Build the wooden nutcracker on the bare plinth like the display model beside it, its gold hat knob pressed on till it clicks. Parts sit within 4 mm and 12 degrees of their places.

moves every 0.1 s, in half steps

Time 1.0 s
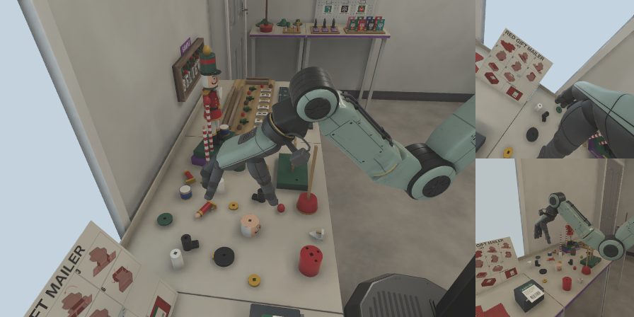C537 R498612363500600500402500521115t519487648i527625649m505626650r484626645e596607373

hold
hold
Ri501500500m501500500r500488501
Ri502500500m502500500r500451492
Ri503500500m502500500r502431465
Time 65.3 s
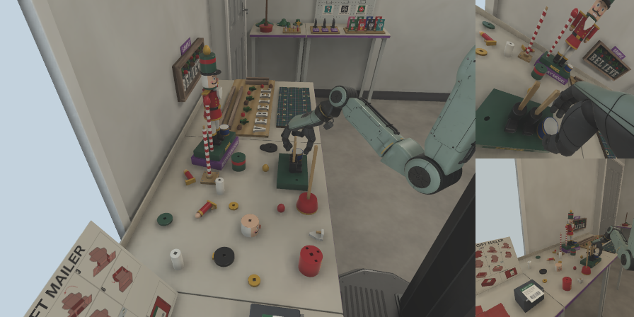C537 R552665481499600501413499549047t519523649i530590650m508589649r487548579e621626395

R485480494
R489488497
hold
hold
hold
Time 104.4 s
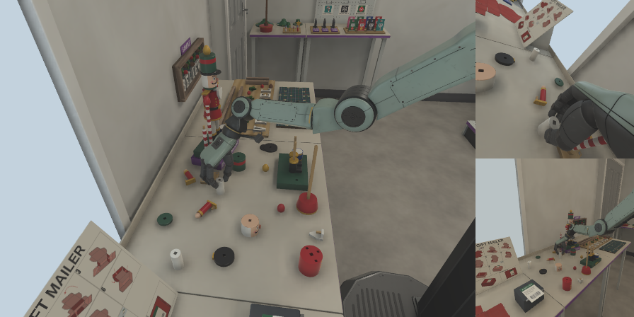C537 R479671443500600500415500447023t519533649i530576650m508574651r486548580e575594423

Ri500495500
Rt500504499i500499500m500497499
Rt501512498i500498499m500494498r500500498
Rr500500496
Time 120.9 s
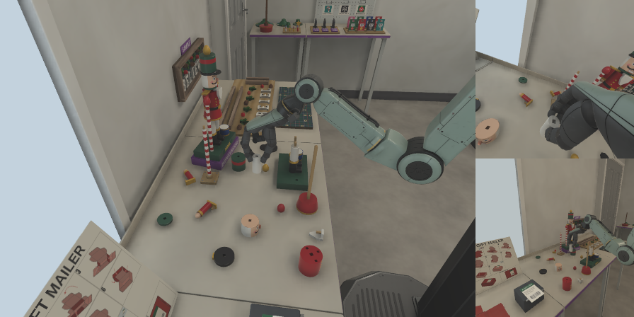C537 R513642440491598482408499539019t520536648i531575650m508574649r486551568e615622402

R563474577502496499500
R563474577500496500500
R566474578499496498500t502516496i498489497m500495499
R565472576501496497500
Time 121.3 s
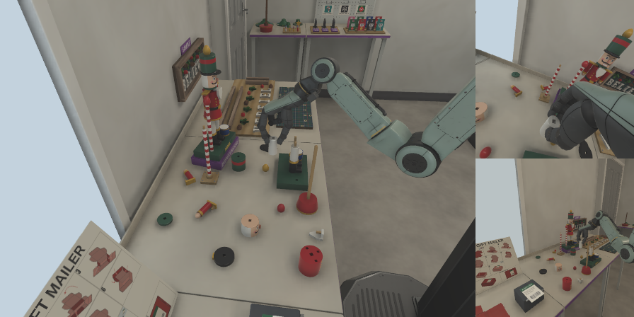C537 R528636457492598482407499537019t520536648i531575650m508574649r486551568e618621408

R560476572
R552480565499496498500
R541482550
R528488535502498499500
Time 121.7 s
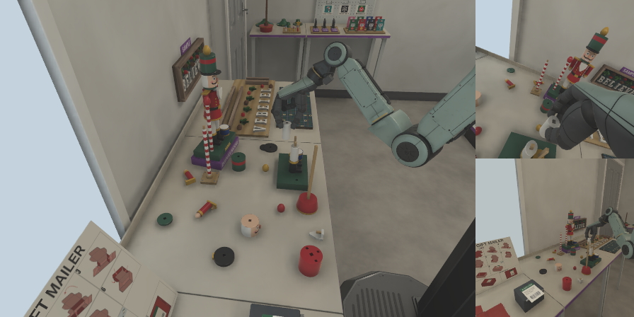C537 R540631470493598481406500534019t520536649i531574651m508574649r486551568e619619416

R515494519502498499500
R506496506
hold
hold
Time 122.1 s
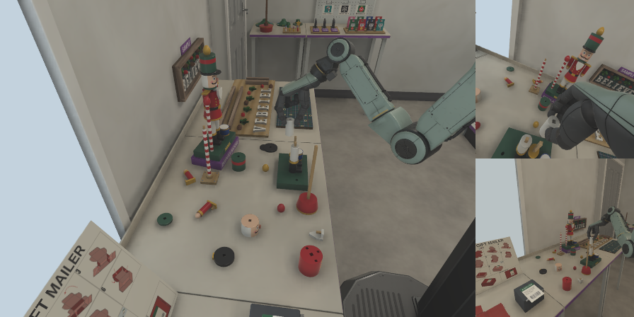C537 R542630473493598482406500533019t520536649i531574651m508574649r486551568e619619418

Ri497488496
hold
hold
hold
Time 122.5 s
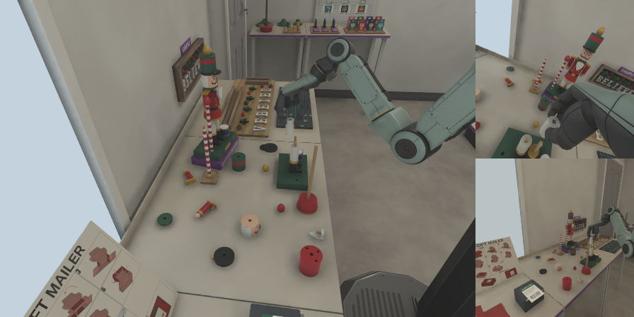C537 R542630473493598482406500533019t519536649i530574650m508574649r486551568e619619418

hold
hold
R508500498502504499500
R518500495503508501500
R523500492505508502500
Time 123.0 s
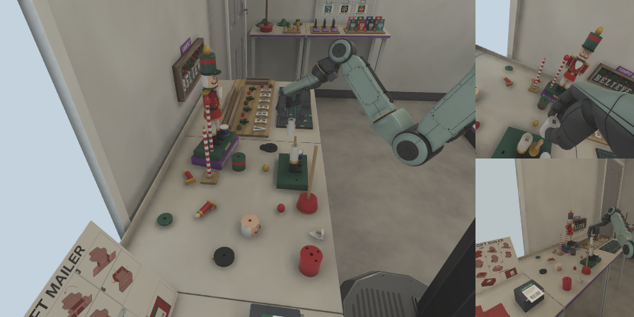C537 R544630472493598483407499536019t519536649i530574650m508574649r486551568e620620416

R525500491505508502500
R519502494504508500500
R510506497
R502508499
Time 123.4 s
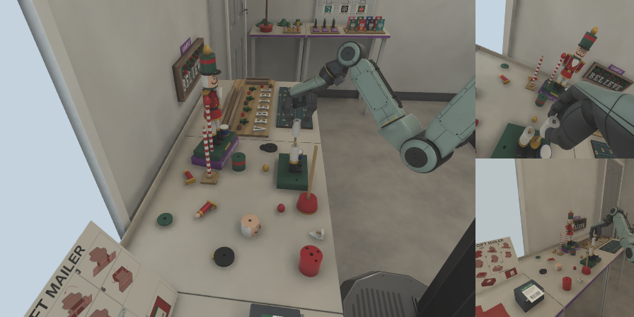C537 R548631471491599487409497541019t519536649i530574650m508574649r486551568e623622411

R500510500
R500510500
R502508499
hold
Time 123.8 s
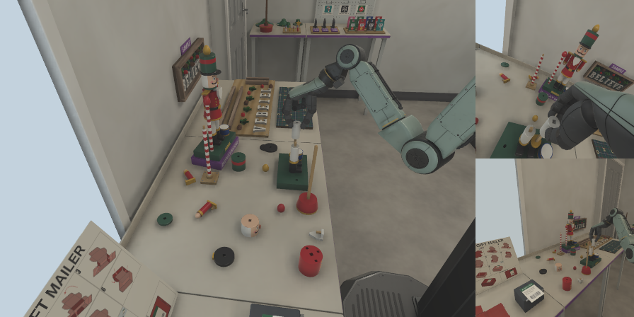C537 R548633471492599487409498540019t519536649i530574650m508574649r486551568e624622410

R500502500
hold
Rt501517495m501496498
hold
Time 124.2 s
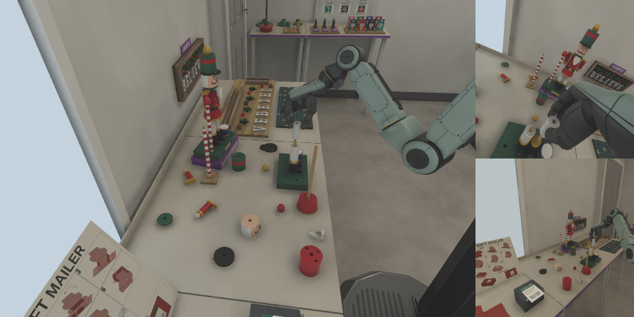C537 R548633471492599487409498540019t519536649i530574650m508574649r486551568e624622410

R500508500
R500520500
R500532500
R500542500
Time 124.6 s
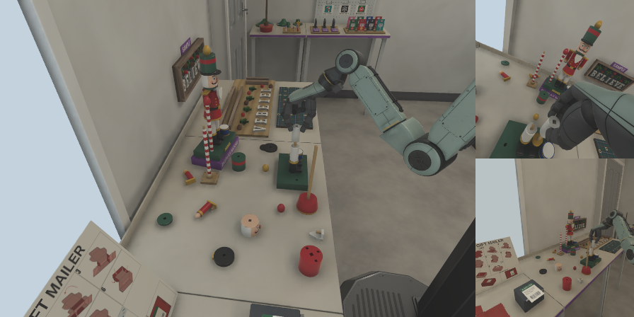C537 R548637471492599486409498540020t518536649i530574650m509575649r486551568e625622409

R500546500
R502548499
R500540500
R500532500
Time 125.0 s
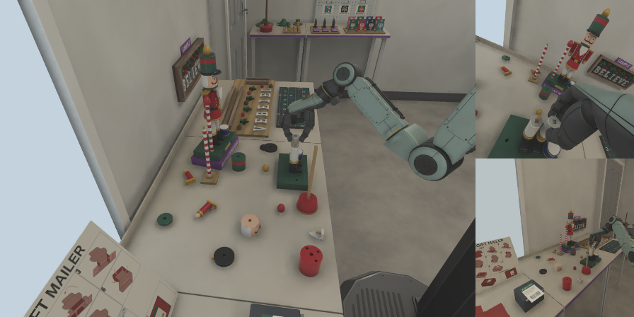C537 R548647471492599486409498540020t518536649i530574650m509575649r486551568e627623405

R500524500t503516495
R500514500
R500506500
hold
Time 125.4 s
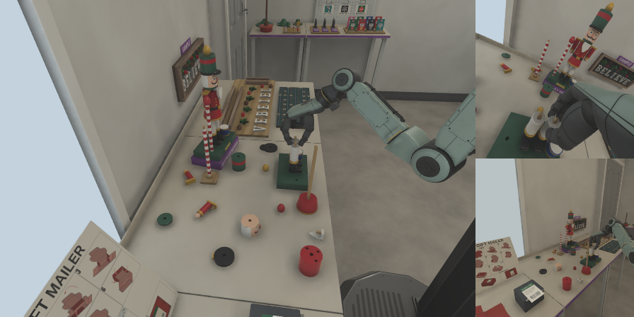C537 R548651471492599487409498540020t519536648i530574650m509575649r486551568e628624404

hold
Rt503512497i499491497m499496499
Rt501504499i500497499m500499499
R500500500t500499500i500501500m500501500
hold
Ri499501500m500501500
Rt500499500m500501500
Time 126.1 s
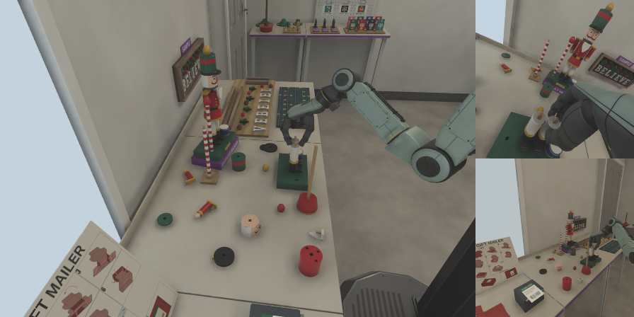C537 R548651471492599487409498541023t518534649i530576651m509576649r486551568e628624404

Rt500497500i500503500m500503500
Rt500494500i500507499m500506500r500499503
Rt501496500m500505500r500498507
Rt501499500i500503500r500497508
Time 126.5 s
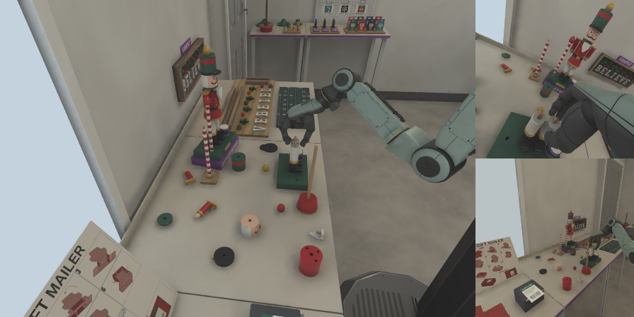C537 R548651471492599487409498541034t519529649i530582650m509582649r486550571e628624404

Rr500499507
Rr500500505
R500496500r500500503
R500486500
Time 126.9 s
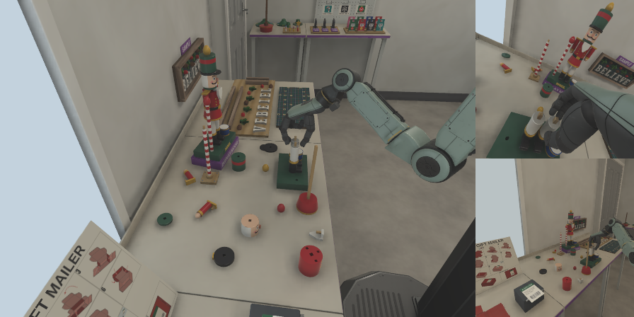C537 R548651471492599487409498541034t519530649i530582650m509583649r486549579e628624404

R500474500
R500468500
R500470500
R500482500
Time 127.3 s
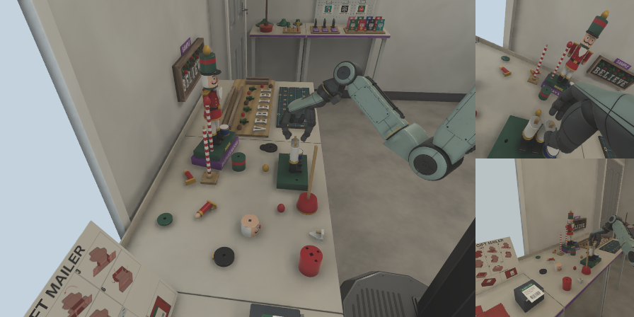C537 R548644471492599487409498541034t519530649i530582650m509583649r486548579e627623406

hold
hold
R496498489500496500500t500498500i501502500m499502501
R495498473498492501500t500495500i501506500m499506501
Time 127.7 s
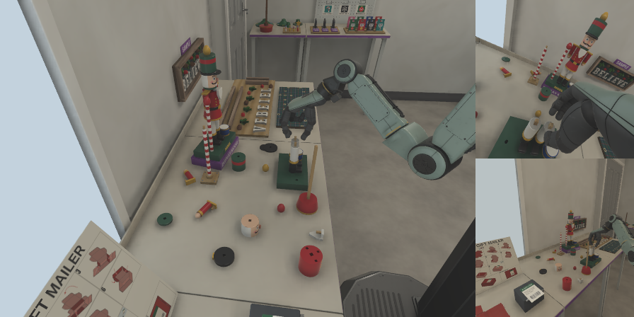C537 R547643470492599487408498539034t519529649i530583650m508583650r486548579e627623406

R490498448496488502500t500491500i500509500m500509500
R486500428496486500500t500490500i500510500m500510500
R489508413494482501500t500489500i500510500m500510500
R495518403489478501500t500489500i500510500m500510500
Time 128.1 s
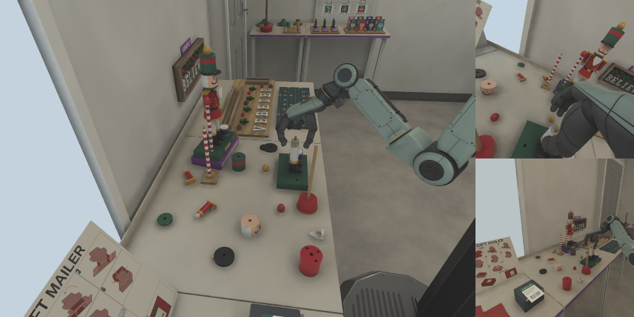C537 R545644455493598483404498529058t519518649i531595650m508595650r486548579e629624400

R504534407485474501500t501489500i500511500m500511500
R513550415483472502500t501492500
R523566430480472502500t500495500
R527576444479472500500
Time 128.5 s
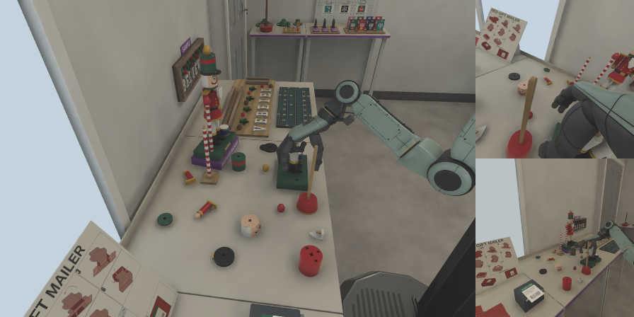C537 R547654436497595470400499509080t520507649i531606650m508606650r486548579e634625393

R525578459479474500500
R519572469484478500500
R511554478490484499500
R504534486495490498500
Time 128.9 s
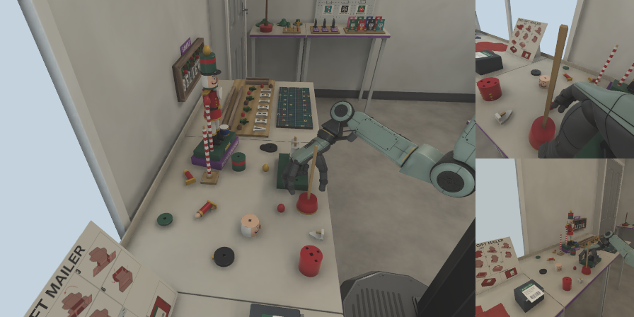C537 R552669428503591459400500492081t519506649i531606650m508606650r486548579e635626393

R501516493497496499500
hold
R500500500500500500500
hold
hold
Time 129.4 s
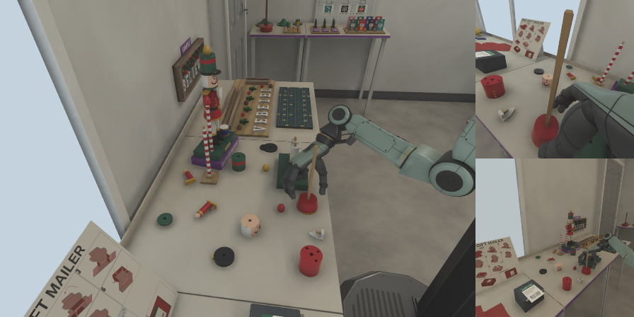C537 R552671427504591458400500490081t519506649i531606650m508606650r486548579e635625393

R501506497
R502516495
R501524490
R502526487
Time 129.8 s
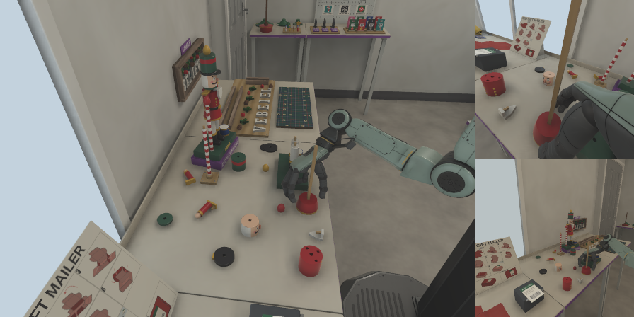C537 R552675425504591458400500490081t519506649i531606650m508606650r486548579e635626392

R503524489
R502518492
R500508496
hold
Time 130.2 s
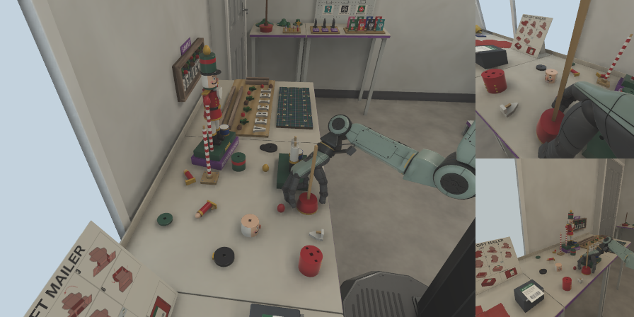C537 R552678424504591458400500490081t519506649i531606650m508606650r486548579e636626391

hold
Rt500503500i500499500m500498500
Rt500506500i500496500m500495500
Rm500495500
Rt500505500i500496500m500495500
Rt500504500i500496500m500495500
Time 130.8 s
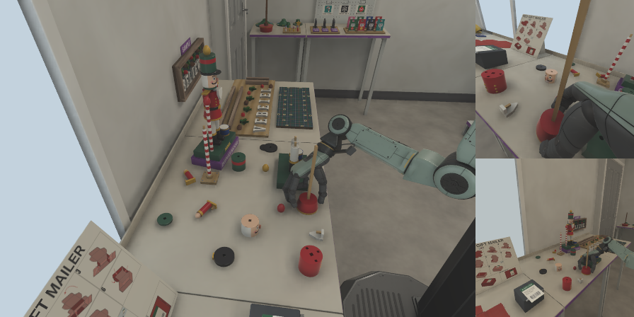C537 R552678424504591458400500490070t519512649i531602650m508600650r486548579e636626391

Rt500504500i500496500m500495500
Rt500504500i500496500m500495500
Rt500504500i500495500m500495500
Rt500499500i500495500m500500499
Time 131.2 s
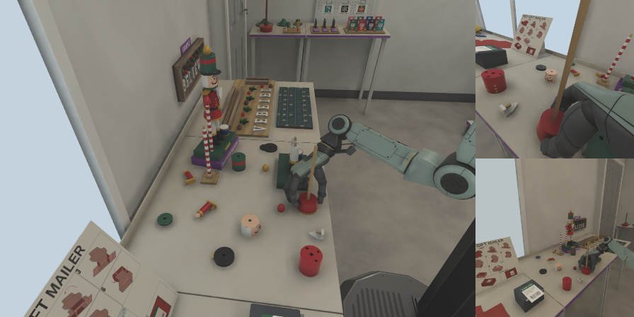C537 R552678424504591458400500490062t520515649i531596650m508596650r486548579e636626391

Ri500495500
Ri500495500
Rt500506500i500498500m500498500
Rt501517498i499494499m500493499r500500498
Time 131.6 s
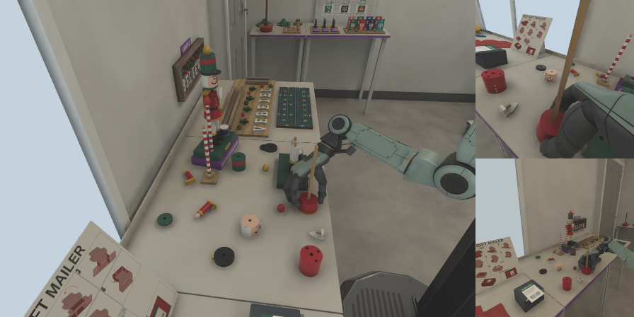C537 R552678424504591458400500490061t519513649i531592650m508596649r486548579e636626391

Rt502528496i499489498m500488498r500500496
Rt502529495i498486497m500487497
Rt502529495i498483497m500485497r500500497
Rt502529495r500500497
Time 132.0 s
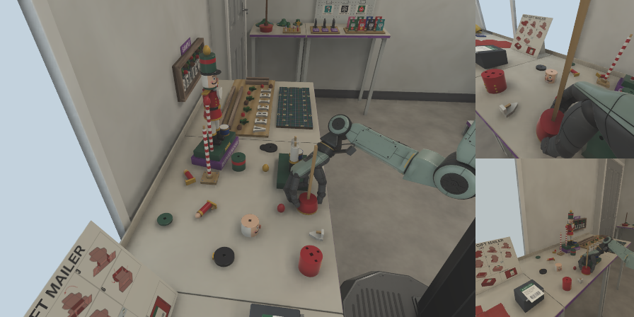C537 R552678424504591458400500490057t520517649i531592650m508594649r486549575e637626391

R500490500r500500497
R500480500i499485497r500501497
R500476500t502530494r500501497
R500474500
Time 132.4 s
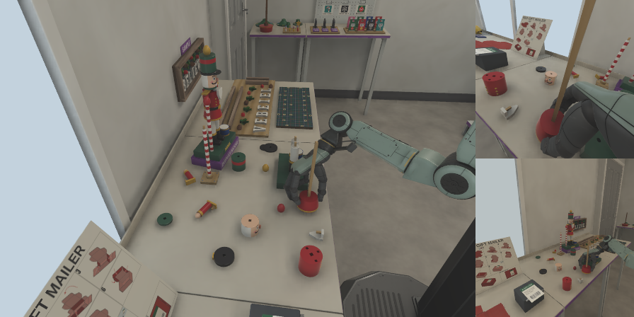C537 R552675424504591458400500490057t519516649i531591650m508593649r486549571e637626391

R500476500502504499500r500501497
R501474502506510499500
R505458504512516500500
R509440509515522499500r500502499
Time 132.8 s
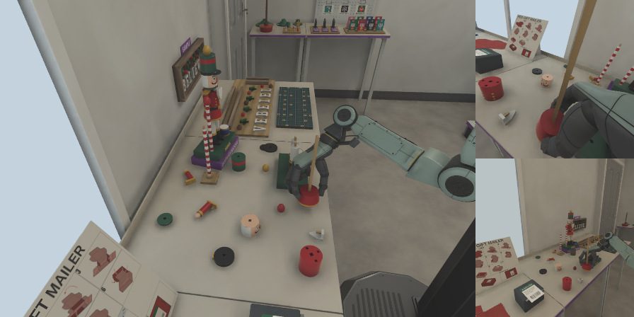C537 R553668425501593462400500498057t519516649i531592650m508594650r486550568e639626388

R514428513517526498500
R516424516519528497500
R516430516519528497500
R514440513518528495500
